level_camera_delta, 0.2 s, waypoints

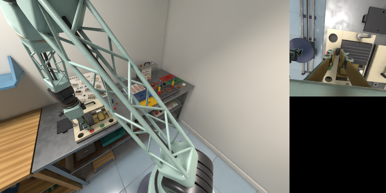R -454 656 427, 0 100 1, -57 -1 82, 20. Base. Camera 743, 0 64 76, 100 0 0

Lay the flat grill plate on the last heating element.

R497468500500500500510 B500500500
